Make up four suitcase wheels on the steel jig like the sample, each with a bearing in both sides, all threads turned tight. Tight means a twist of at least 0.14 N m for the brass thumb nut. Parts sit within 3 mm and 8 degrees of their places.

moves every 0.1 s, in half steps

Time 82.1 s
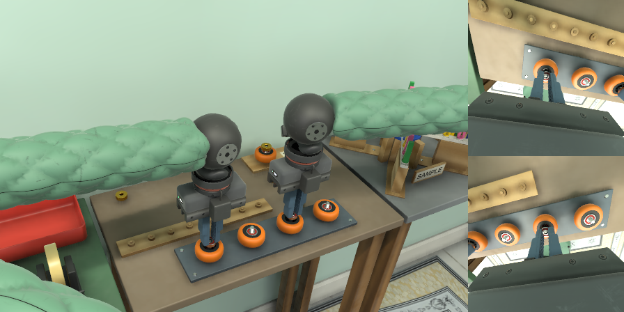C535 R537655425500600500589500545011e662597437 L496655405500600500590500545011e397582330

R502544499500500500500 L502542499
R502546499 L502544499
R502540499 L500536497
L500530497
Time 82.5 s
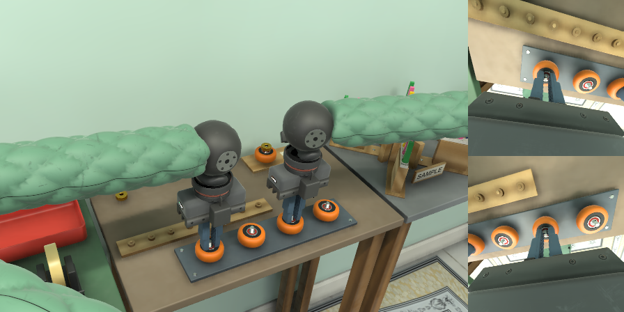C535 R537658425500600501589500545011e662600437 L497658405500600501590500545011e397583331

R502518499 L500518497
R502504499 L500504497e500496500
R502500499 L500500497
hold
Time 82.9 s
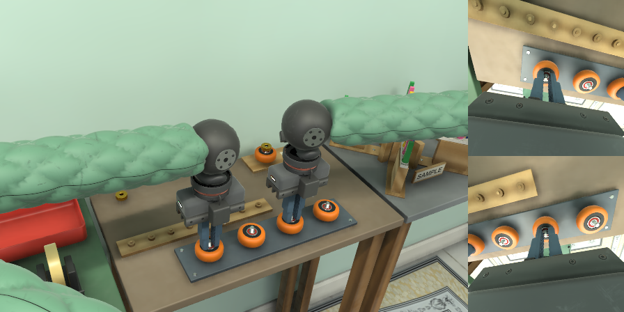C535 R537658425500600500589500545011e662600437 L496658405501600500590500545011e397583331

R503500497
hold
hold
R503464500500480500527 L503464500500498500527
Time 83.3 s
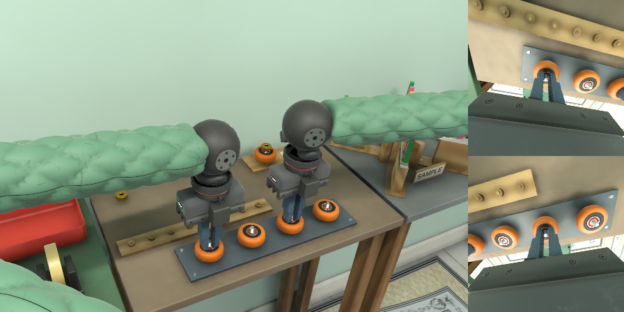C535 R537658425500600500589500546011e662599437 L496658405500600500589500545011e397583330

R506432511500458500500e503460497 L503434510
R516432544501434502500e515464496 L506434545e516464529
R526466579500420500500e525490495 L506464580e525464559
R534490604500410500500e529508497 L509488609e536464582
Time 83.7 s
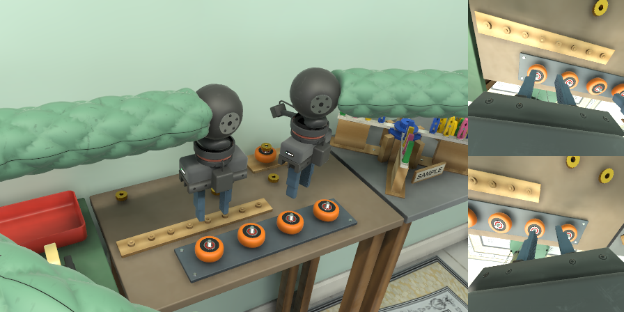C535 R540646436500600500558500582038e665593436 L497646416500600500589500545038e400577335

R532504608500408500500e523514497 L509506612e537478583
R532514605500410500500e519518498 L506514609e540482581
R534518604500410500500e514520499 L508518607e543486581
R534530601503410500500e510524500 L508532605e543496581
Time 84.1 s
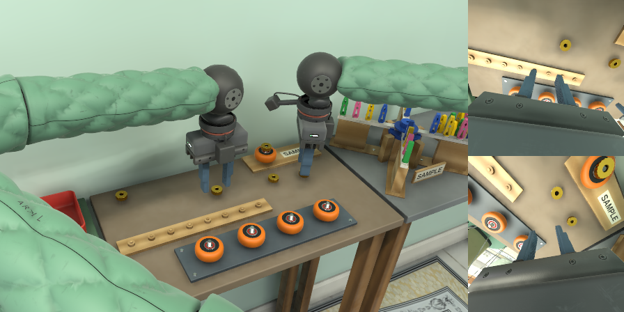C535 R546649458500600499497501600038e670597436 L498649439500600499589500545038e408573351

R533542600503408500500e504528499 L507544600e541508578
R524554573503428500500e498532501 L505554576e534514563
R513558541500458500500e497532503 L503556542
R505542512501484502500 L500540513
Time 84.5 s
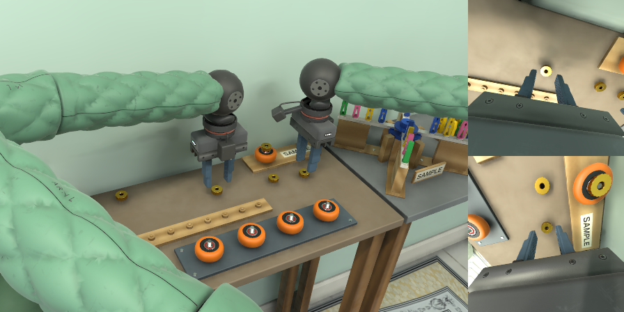C535 R550660472500600499457501590038e671602435 L499660452500600499589500545038e414575364

L500520500
hold
hold
hold
hold
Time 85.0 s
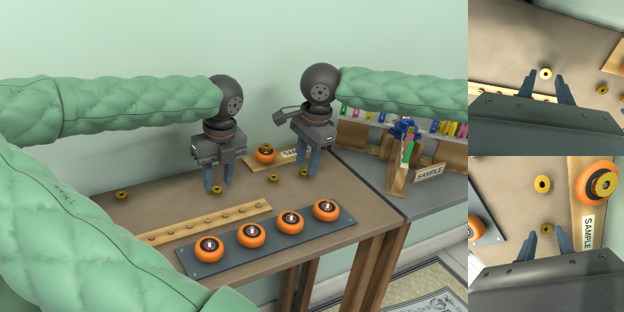C535 R551661472499600500456500590038e671603435 L499661453500600500589500545038e414576364

hold
hold
R502502499
hold
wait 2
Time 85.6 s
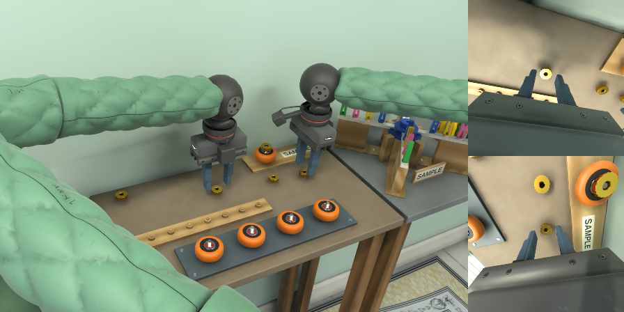C535 R550661472499600500456500590038e671604435 L499661453500600500589500545038e414576364

R500510497 L500510497
R500520497 L500520497
R502524499 L500524497
R503518500 L502518499
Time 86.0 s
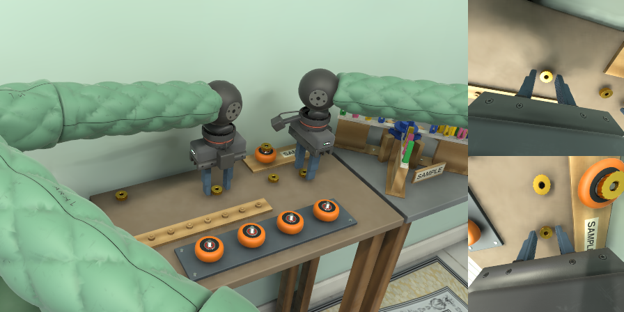C535 R550664472499600499456500590038e671605435 L499664452501600500589500545038e414577364

L502510499
L502504499
hold
hold
R502502499500500500472 L502500499501500502472
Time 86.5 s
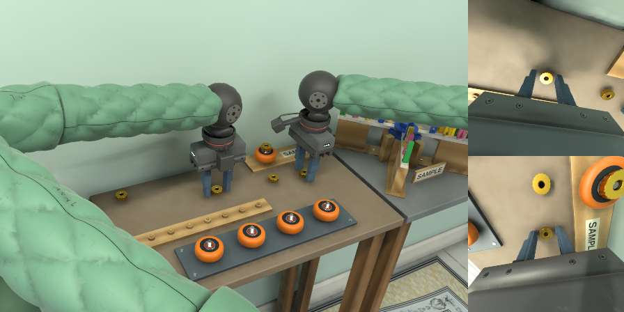C535 R550665472499600500456500590038e671606435 L499665452500600500589500545038e414578365

hold
hold
hold
hold
hold
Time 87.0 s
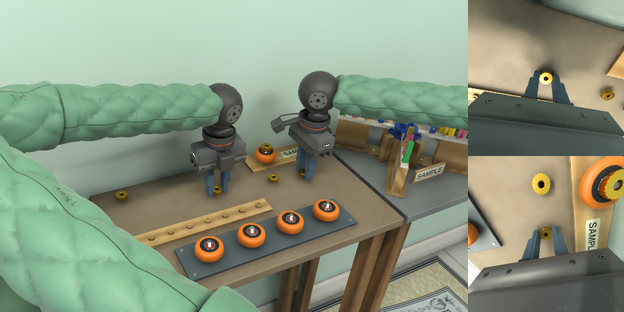C535 R550666472500600499456500590024e671606435 L499665453500600500589500545024e414578365

R500496497500494500500 L503496497
R502474493500462500500 L505470493500490500500e503484500
R504448486500428500500 L507442486500476500500e502470493
R508434462502398499500 L518428462500462500500
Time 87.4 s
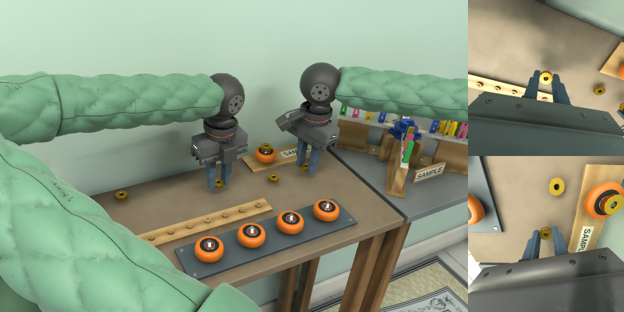C535 R551659470500600500429500570024e672603435 L499658451500600500584500555024e414574364

R513442437502386499500e517474496 L530438436500452500500e498488488
R514454419500378500500e525478495 L538448417500448500500e487482472
R517462414498376501500e526484494 L543462410500448500500e491476474
R519476409499378498500e523496494 L545476406499448498500e494480477
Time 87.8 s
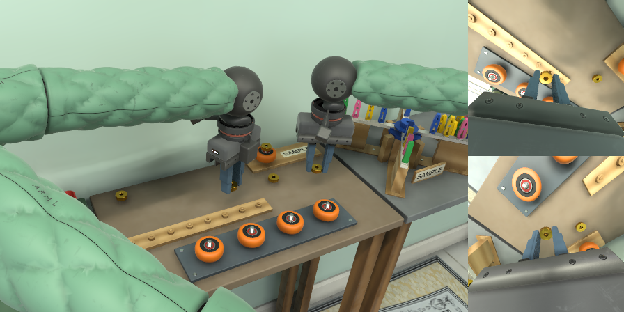C535 R554650454500600500400500492024e677598434 L507648434500600501559500581024e411570357

R518480408500376500500e522498495 L546484405497446500500e494486484
R516494409500376500500e519504495 L543496405497446500500e495490488
R515508418497382500500e517512496 L539510416500450500500e498496494
R510524443497398500500e509520498 L528526443500464500500e500504503
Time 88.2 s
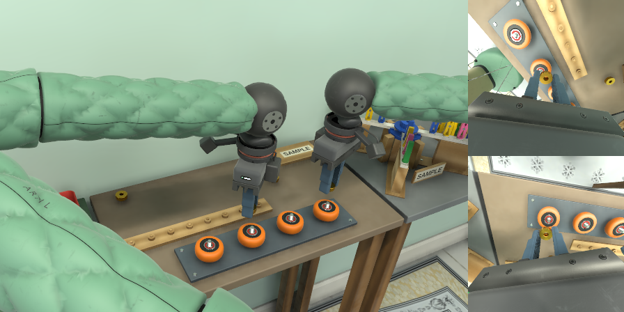C535 R557649437500600500440500420024e682598433 L516648416500600500526500596024e410567354

R506532472500424500500 L516538472500482500500e503512510
R504526492500456500500 L505532491
L503514497500498500500
R502500499
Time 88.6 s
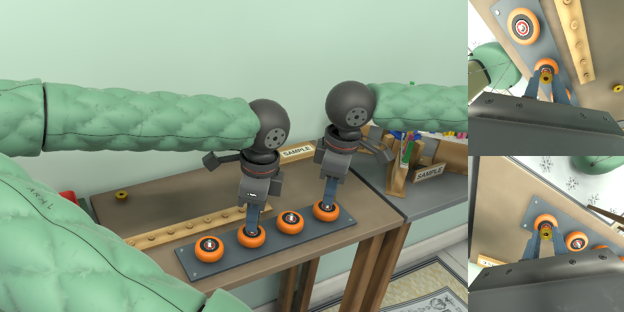C535 R557653435500600500464500407024e682601433 L516653415500600500521500598024e410569355

L502498499
hold
hold
hold
R504500499
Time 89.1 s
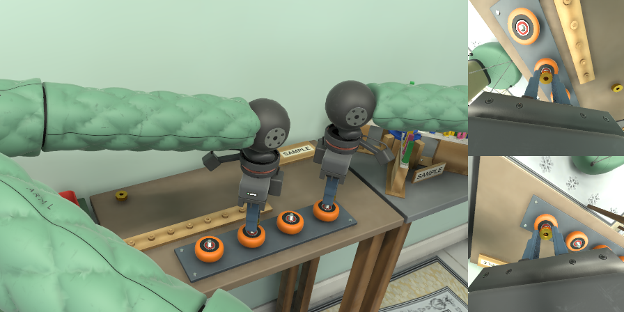C535 R557653435500600500464500407024e682601433 L516653415500600500521500598024e410569354

hold
hold
hold
R499504498 L502504499
R499508498 L503508500
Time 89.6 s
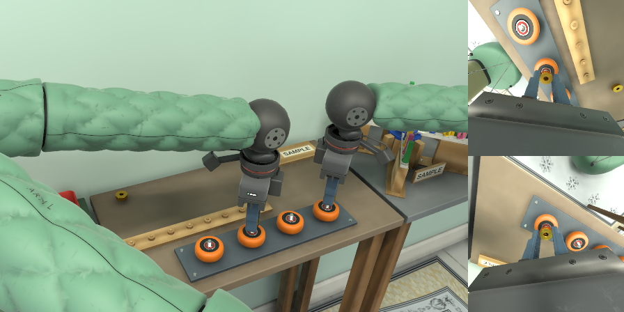C535 R557653435500600500464500407024e682601433 L516653415500600500521500598024e410569355

R500514500 L503514500
R502518499 L502516499
R502514499
hold
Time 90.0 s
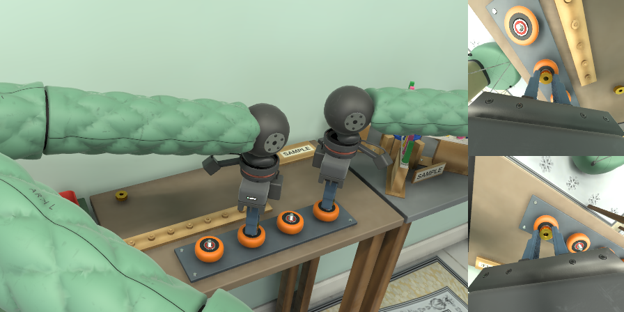C535 R557655435500600500464500407024e682602433 L516655415500600500522500598024e410570355

L502504499
hold
R502502499500508500500 L502504499500508500500
R502502499500546500500 L502504499500546500500e505502506
R502502499501586502500 L502504499500588500500
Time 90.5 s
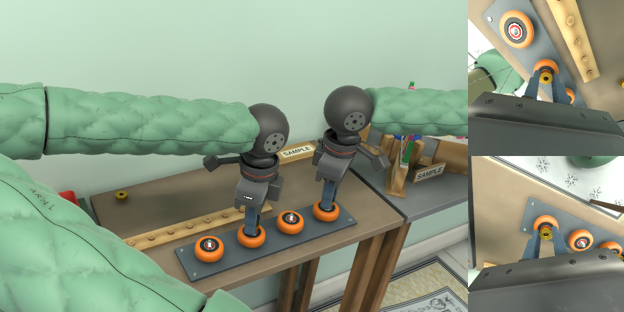C535 R557655435500600500446500416024e682603433 L516655415500600500541500591024e410570355

R502502499501612502500e500500500 L502504499500612500500e501506504
R503502500500616500500 L502504499500616500500
R503502500500616500500 L502504499500618500500e501508504
R502502499500616500500 L502504499500616500500
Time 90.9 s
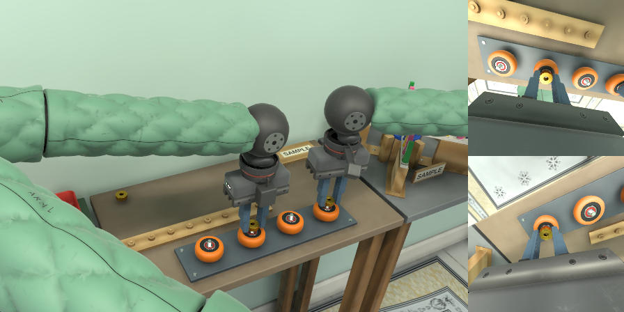C535 R557655435500600499402500482024e682603433 L516655415500600500594500533024e410572355

R502502499502616499500e497498500 L502504499501616502500e501506504
R502502499502616499500 L502504499501618502500
R502502499500616500500 L502504499500618500500e501506504
R502502499501616502500 L502504499500616500500
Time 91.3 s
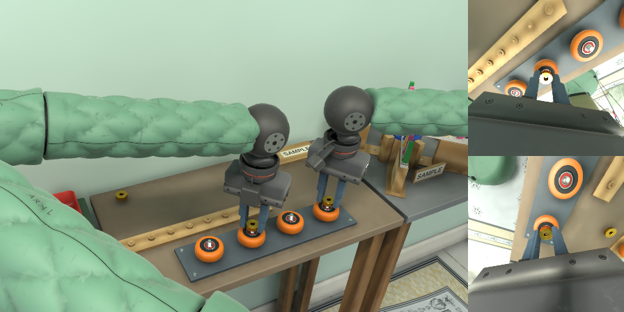C535 R557655435500600499420501560024e682603433 L517655415500600500588500453024e410573355

R502502499501618502500e500498500 L502502499500620500500e500506503
R502502499500614500500 L502502499500616500500
R502502499500618500500 L502502499500618500500e500506503
R502502499500616500500 L502502499502616499500
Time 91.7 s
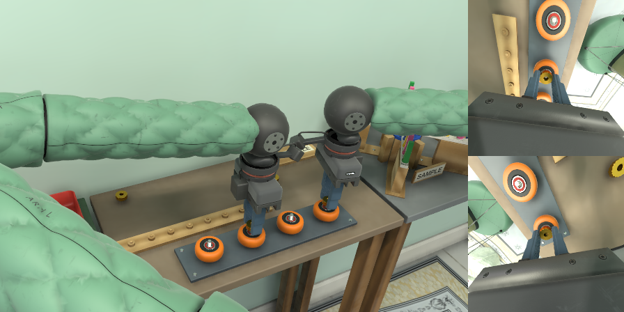C535 R557655435500600500490500599024e682602433 L517655415500600499526499403024e409575355

R502502499501616502500e500500500 L502502499503618500500e498508501
R502502499501616502500 L502502499503616500500
R502502499500616500500 L502502499501616502500e501502504
R502502499500616500500 L502502499500616500500
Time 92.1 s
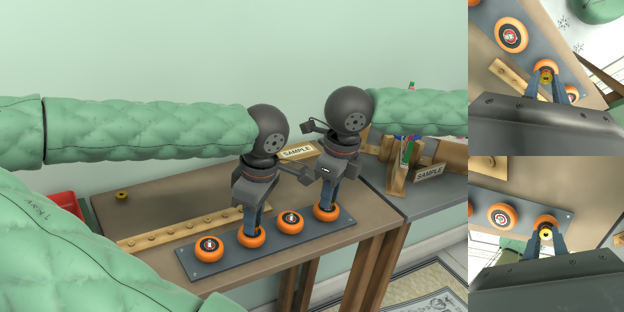C535 R557655435500600499566500575024e682602433 L517655415500600500446500416024e409576355

R502502499500614500500e498498501 L502502499500614500500e500506503
R502502499501618502500 L502502499500616500500
R502502499501616502500 L502502499500616500500e501504504
R502502499500618500500 L502502499500618500500
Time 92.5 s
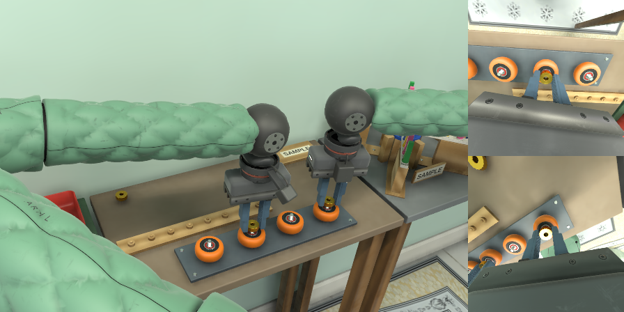C535 R557656435500600500600500504024e683602433 L516655415500600499402500481024e409577356

R502502499500618500500e496498501 L502502499502618499500e501504502
R502502499500618500500 L502502499502618499500
R502502499500614500500 L502502499502616499500e501504502
R502502499500578500500 L502502499500580500500
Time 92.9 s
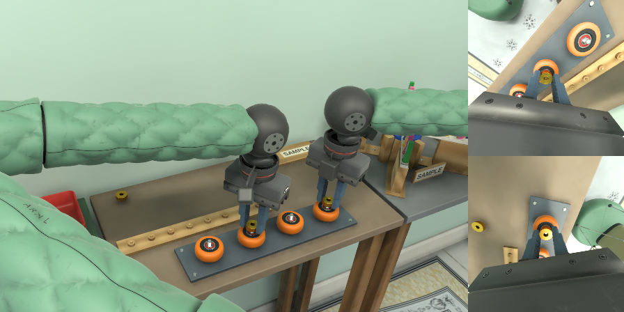C535 R557656435500600499573500431024e682602433 L516655415500600500418500557024e408578355

R502502499500536500500 L502502499500536500500
hold
hold
R502502499503500500510 L502502499501500502510
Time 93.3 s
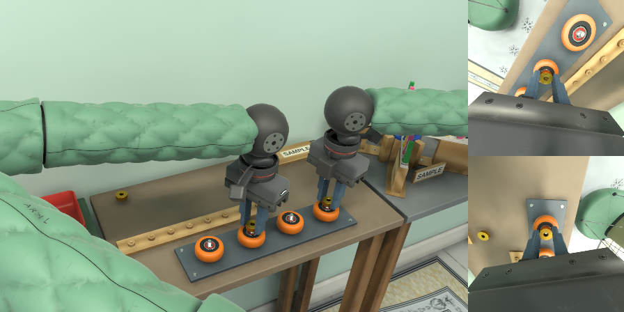C535 R557656435500600500567500426024e682602433 L516655415500600499423501564024e408578355

R502502499501500502509 L502502499501500502509
R502502499500500500500
L502502499500498500500
R502500499500498500500 L502500499500496500500
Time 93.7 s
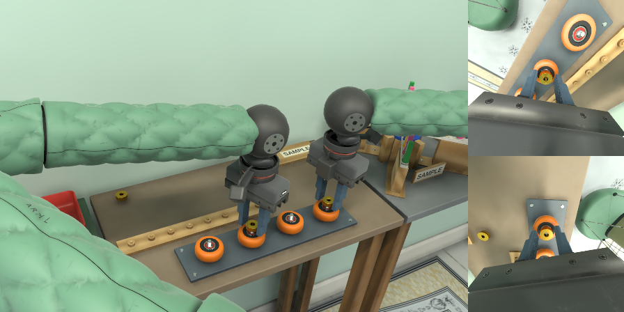C535 R557656435500600500567500426033e682602433 L516656415500600500423500564033e408578355

R502498499500462500500 L503500497500462500500
R502500499500418500500e500498500 L504500499500418500500e504494505
R502500499500390500500 L502500499500390500500
R502500499500384500500 L502500499500384500500
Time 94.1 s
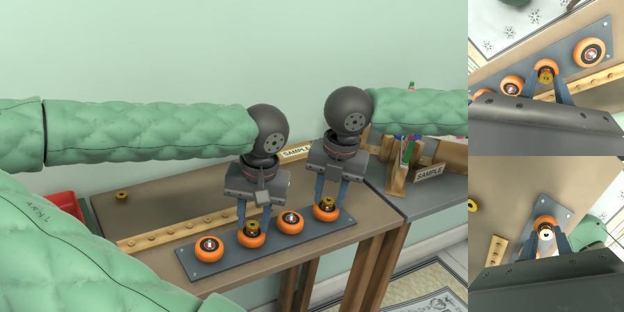C535 R557656435500600500597500474033e682602433 L516656415500600500401500511033e409577355

R502502499500382500500e500502500 L502502499500382500500e503496503
R502502499500382500500 L502500499500382500500
R503500497500384500500 L502498499501384502500e507490505
R503500497500384500500 L502502499500384500500
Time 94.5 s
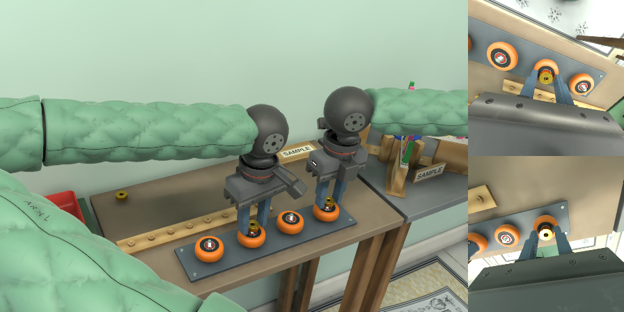C535 R557656435500600500584500554033e682602433 L517656415500600500424500434033e409577355

R502500499500382500500e500500500 L502500499500380500500e505490503
R502502499500382500500 L502500499500382500500
R502500499500382500500 L503500497500384500500
R502502499500382500500e500502500 L503502497500382500500e504496505
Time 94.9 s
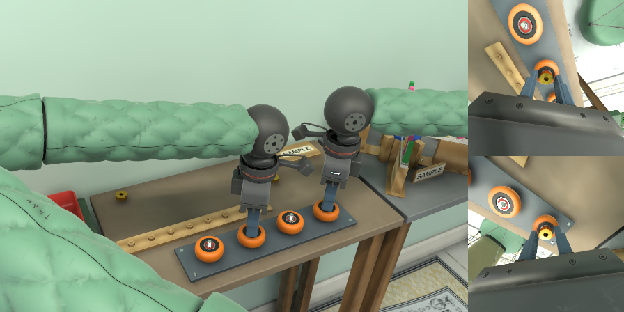C535 R557656435500600500517500598033e682603433 L517656415501600500497500400033e409576355

R502500499500382500500 L502502499498380501500
R503500497500382500500 L502500499500382500500e503492503
R502502499500384500500 L502500499500384500500
R502502499500382500500e498500501 L502500499500382500500e503492503
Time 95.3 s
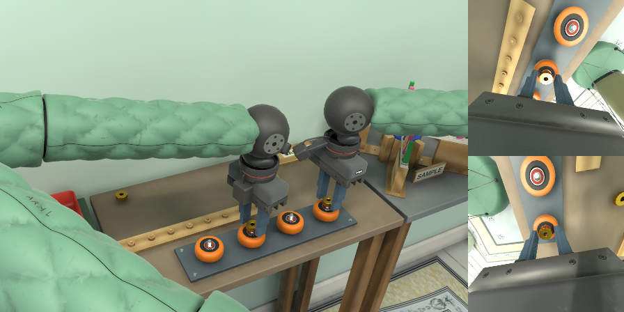C535 R557656435500600500439500579033e682603433 L517656415500600500572500431033e409574355

R502502499500382500500 L502502499500382500500
R502498499500382500500 L502500499500382500500e505490503
R502500499500382500500 L500500497500382500500
R502500499500380500500e500500500 L502500499500380500500e505490503
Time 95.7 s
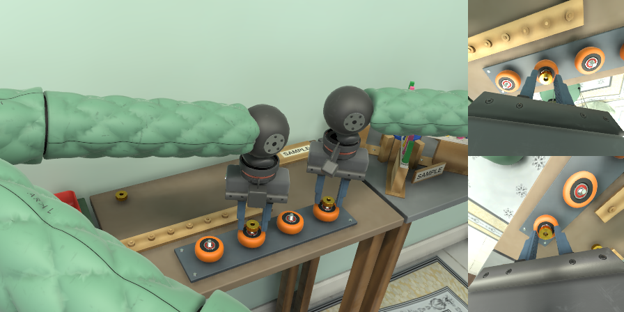C535 R557656435501600500400501508033e682603433 L516656415500600500600500507033e410573355

R503502497500382500500 L502500499500382500500
R502500499500384500500 L502500499500384500500e503494503
R502502499500380500500 L502500496500380500500
R502500499500382500500e500500500 L503500497500382500500e503492503
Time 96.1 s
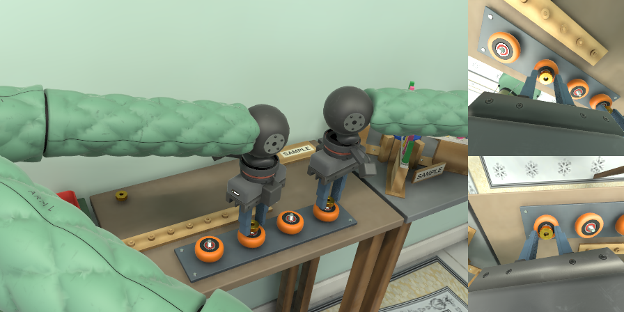C535 R557656435501600500427501431033e682603433 L516656415500600500562500579033e410572355

R503500497498384501500 L502500499500384500500
R502500499498412501500 L502500499500412500500e505490503
R502502499500454500500 L502502499500454500500
hold
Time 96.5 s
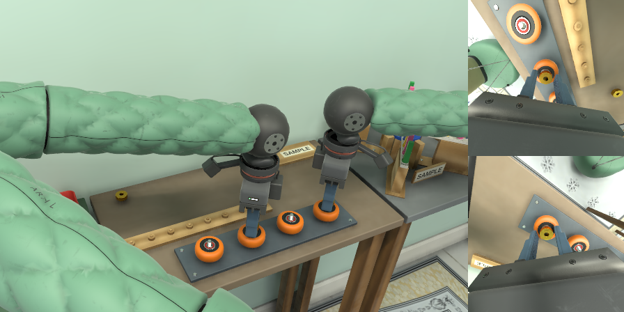C535 R557656435501600500469500405033e682603433 L516656415500600500516500599033e410570355

hold
R500500497501500502477 L502500499500500500477
hold
hold
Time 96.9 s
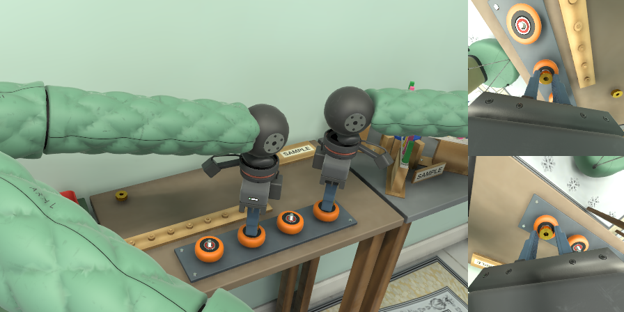C535 R557656435500600500469500405025e682603433 L516656415500600500516500599024e410570355

hold
hold
R503502500500530500500 L503500497500530500500
R503502500500574500500e498498501 L503500497501574502500
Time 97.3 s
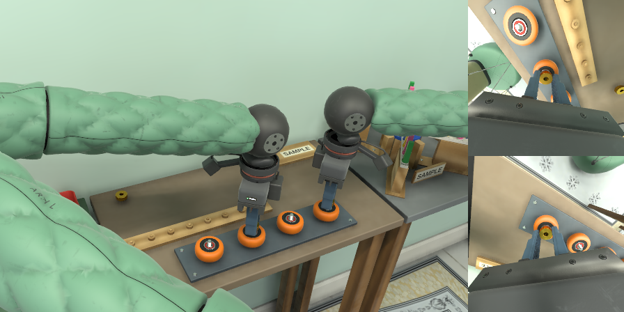C535 R557656435500600500457500410024e682603433 L516656415500600500529500596024e410570355

R502502499500606500500 L502500499500606500500
R502502499500618500500 L502500499500618500500e500506503
R502502499500618500500 L502500499500618500500
R502502499500616500500e500498500 L502500499501616502500e501504504
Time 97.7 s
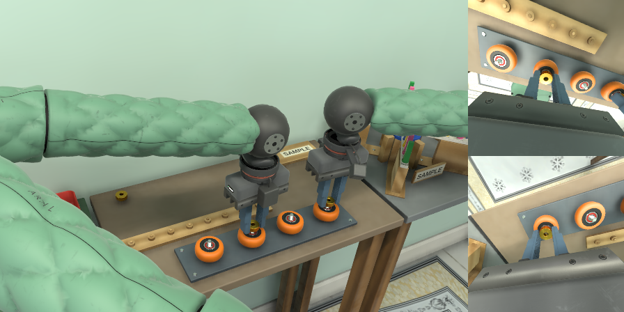C535 R557656435500600500404500471024e682603433 L517656415500600500590500543024e410572355

R502502499501616502500 L502500499500616500500
R502502499501616502500 L502500499500616500500e500506503
R502502499500610500500 L502500499500610500500
R502502499500582500500 L502500499501582502500
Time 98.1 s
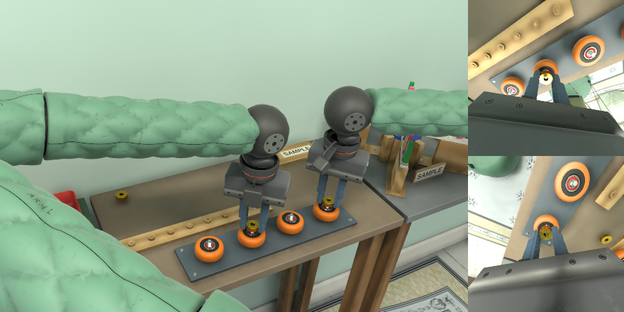C535 R557656435501600499411501546024e682603433 L517656415500600500595500468024e409573355

R502502499501554502500 L502500499501552502500e504500505
R502502499501540502500e498496501 L502500499501540502500
R502502499501538502500 L502500499500538500500
R502502499500538500500 L502500499500538500500
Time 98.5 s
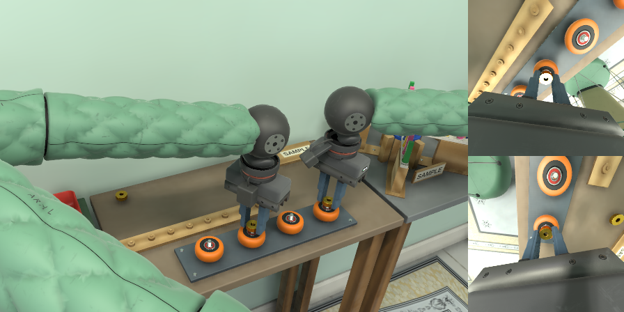C535 R557656435500600500429500570024e682602433 L517656415500600500581500442024e410573356

R500502500500540500500 L500500500500542500500
R500502500500562500500 L502500499500564500500e498502501
R502502499501594502500 L502500499500592500500
R502502499501612502500e500502500 L502500499503610500500e503504503
